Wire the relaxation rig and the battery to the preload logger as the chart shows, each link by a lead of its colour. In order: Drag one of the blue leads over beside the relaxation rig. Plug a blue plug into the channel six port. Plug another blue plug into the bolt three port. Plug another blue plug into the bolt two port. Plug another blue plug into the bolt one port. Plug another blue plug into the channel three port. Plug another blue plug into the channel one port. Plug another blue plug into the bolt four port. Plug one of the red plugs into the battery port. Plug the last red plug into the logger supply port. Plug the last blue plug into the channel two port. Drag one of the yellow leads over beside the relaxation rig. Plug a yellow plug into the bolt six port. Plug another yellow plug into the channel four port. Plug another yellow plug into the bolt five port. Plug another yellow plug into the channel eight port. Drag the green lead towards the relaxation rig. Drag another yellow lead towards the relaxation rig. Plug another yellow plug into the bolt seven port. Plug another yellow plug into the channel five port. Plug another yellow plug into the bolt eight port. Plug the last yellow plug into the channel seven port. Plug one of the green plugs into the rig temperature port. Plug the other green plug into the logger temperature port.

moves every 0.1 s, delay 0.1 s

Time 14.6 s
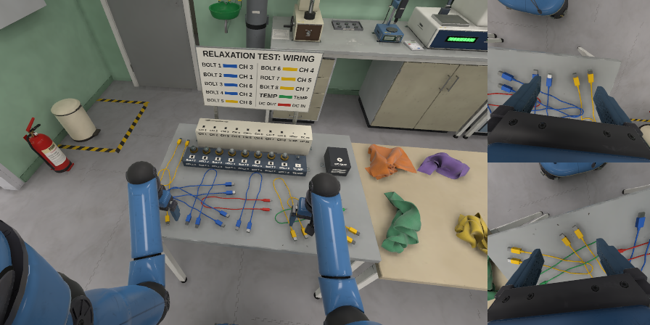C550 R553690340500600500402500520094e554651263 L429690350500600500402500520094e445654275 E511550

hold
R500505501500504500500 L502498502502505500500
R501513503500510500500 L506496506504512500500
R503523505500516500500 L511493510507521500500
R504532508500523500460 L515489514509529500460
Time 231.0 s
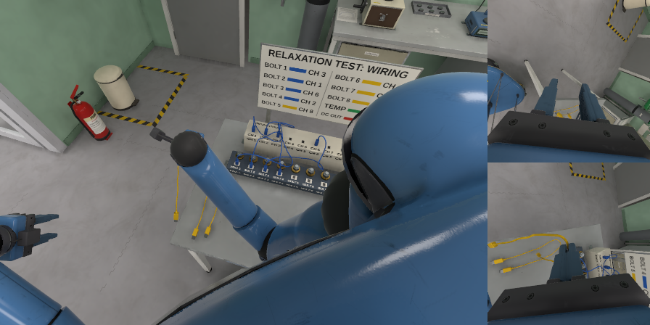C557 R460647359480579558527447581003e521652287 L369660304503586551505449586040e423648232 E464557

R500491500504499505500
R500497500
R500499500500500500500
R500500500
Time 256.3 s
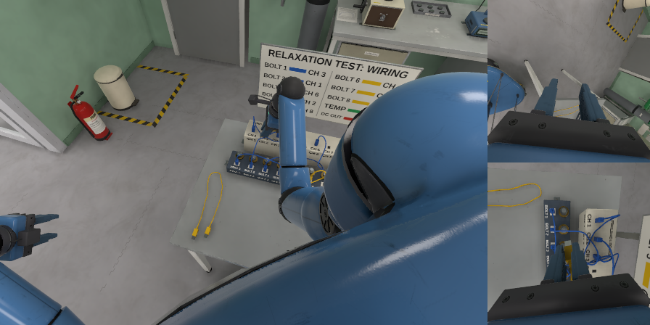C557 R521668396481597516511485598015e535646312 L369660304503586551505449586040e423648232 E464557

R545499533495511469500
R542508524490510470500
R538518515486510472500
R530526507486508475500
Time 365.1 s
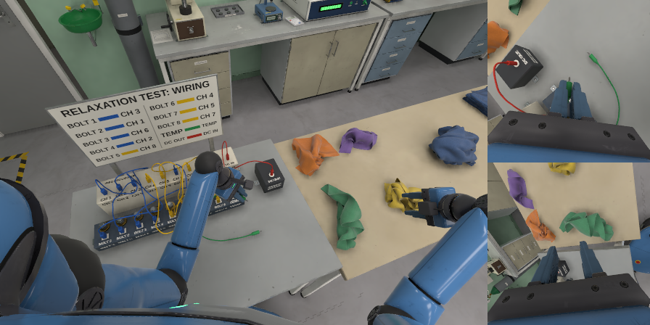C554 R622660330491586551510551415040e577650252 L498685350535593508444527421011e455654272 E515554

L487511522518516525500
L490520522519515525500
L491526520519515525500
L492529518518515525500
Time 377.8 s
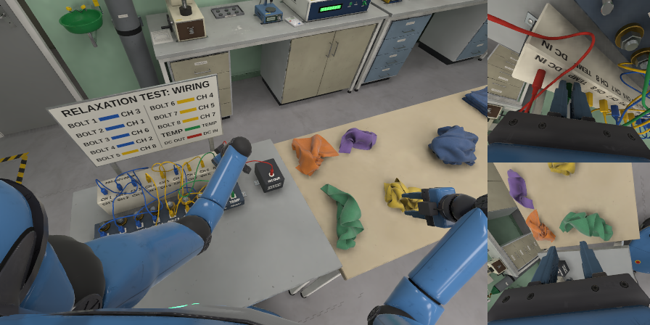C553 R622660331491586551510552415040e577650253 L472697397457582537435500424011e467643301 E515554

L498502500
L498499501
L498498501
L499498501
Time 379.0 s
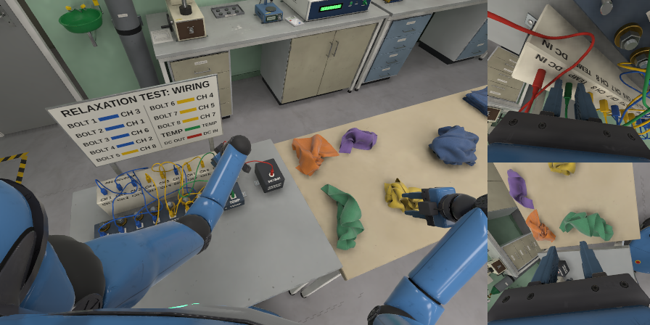C554 R622660330491586551510551415040e577650252 L472696396458583535435499424024e467643301 E515554

hold
hold
L506488496
L510475491
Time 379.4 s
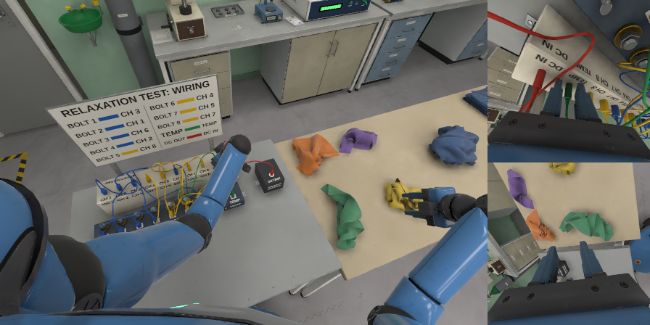C554 R622660330491586551510551415040e577650252 L472696396458584535435498424024e467642302 E515554

L504462486498504501500
L491454483494510502515
L473456481490515504500
L457465482488519505500
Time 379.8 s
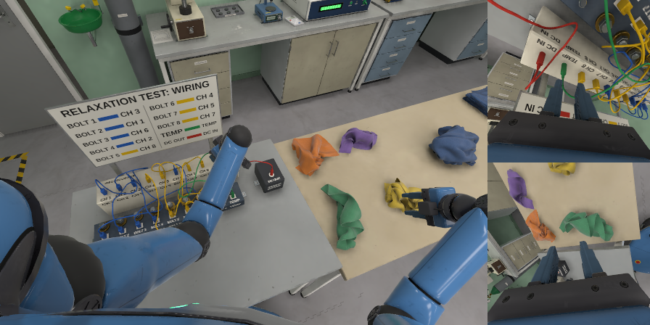C554 R622661330491586551510551415040e576650252 L471678390460585535427493432024e466645297 E515554

L448476482487522505500
L443486481487524505500
L441492480488525505500
L442494479489525505500
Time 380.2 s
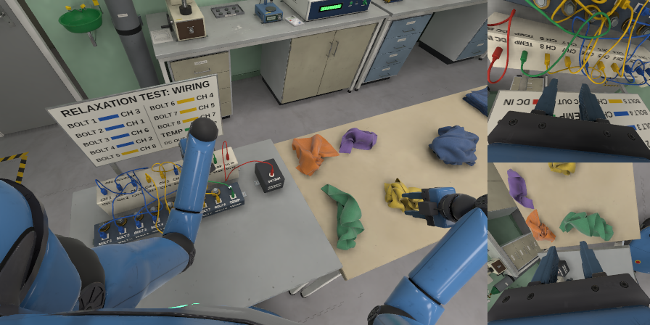C554 R622660330491586551510551415040e577650252 L449669382465588532410477464039e458648292 E515554

L444495477490524505500
L444496476492524505500
L444497476493525504500
L445497475493525504500
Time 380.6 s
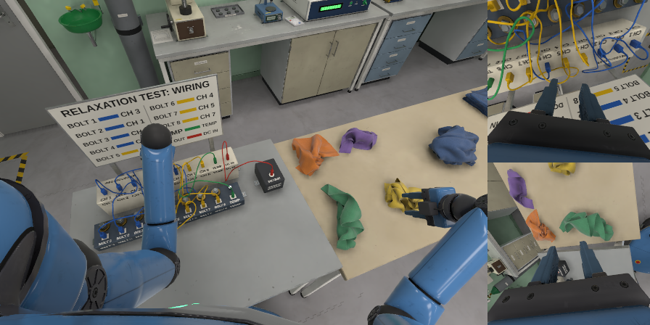C554 R622660330491586551510551415040e577650252 L423667372472590532405469503039e449651284 E515554

L446496474494525505500
L446496473496525505500
L447496472497525505500
L448496471498525506500
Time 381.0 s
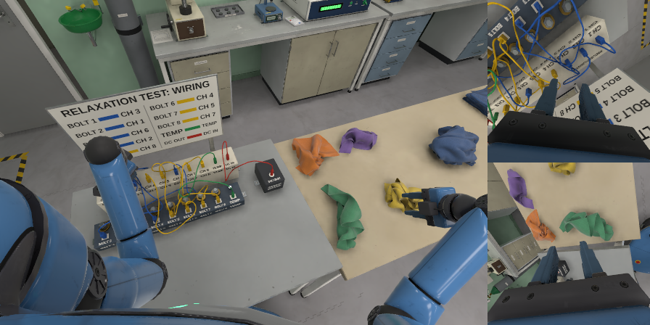C554 R622660330491586551510551415040e577650252 L399665360479591535416465541039e442652278 E515554

L449495470499525506500
L449495469500525507500
L450495468501526507500
L452495468502525507500
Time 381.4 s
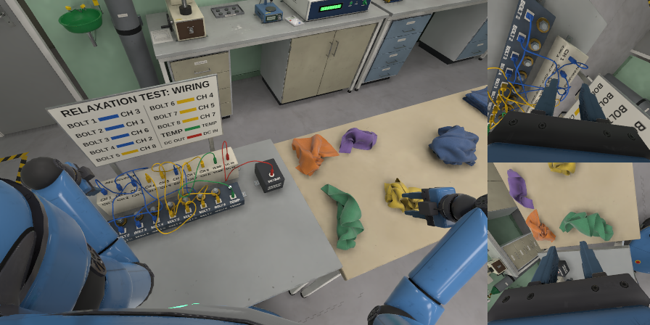C554 R622660330491586551510551415040e577650252 L376663347486590541441459570039e435652275 E515554

L457496470503522507500
L465496474503518507500
L474496480502514506500
L483497486501510504500
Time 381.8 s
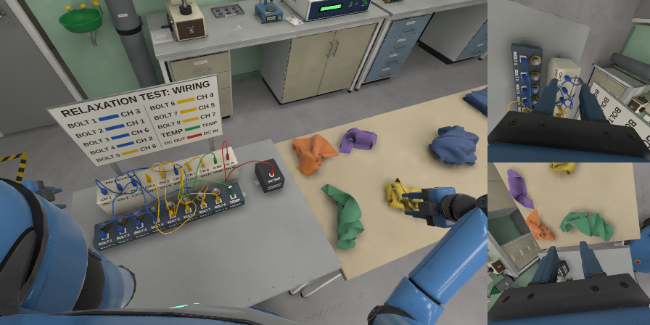C554 R622660330491586551510551415040e577650252 L359661334491587549470451582039e426650273 E515554

L491499493
L497500498500501501500
L500500500
hold
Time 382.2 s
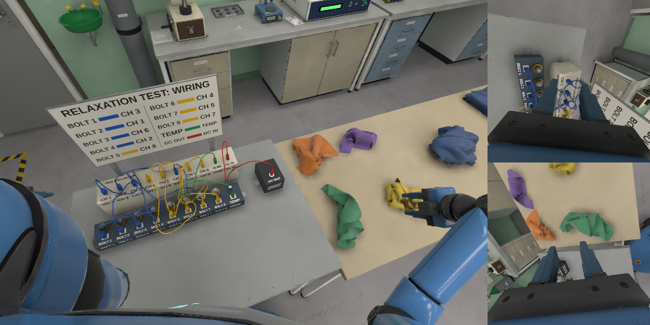C554 R622660330491586551510551415040e577650252 L355661332493586550477450583039e422649272 E515554

hold
hold
hold
hold
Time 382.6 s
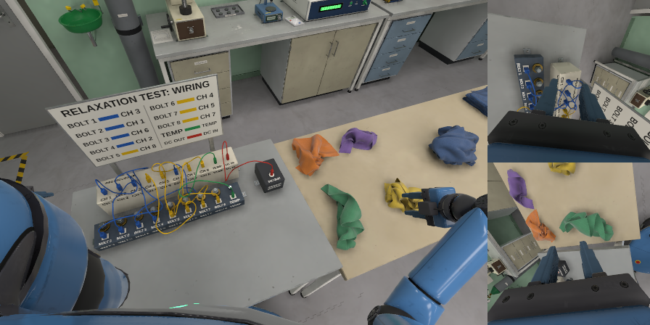C554 R622660330491586551510551415040e577650252 L355661332492586550477450583039e423650272 E515554

hold
hold
hold
hold
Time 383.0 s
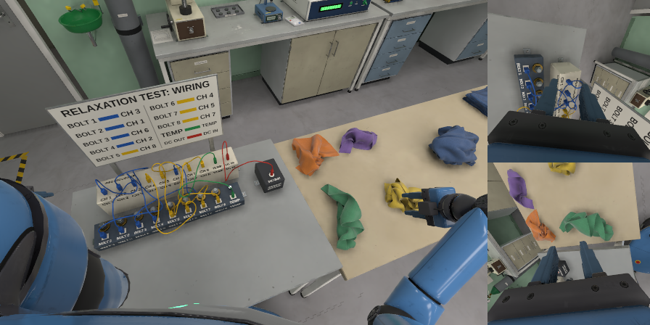C554 R622660330491586551510551415040e577650252 L355661332492586550477450583039e423650272 E515554

done
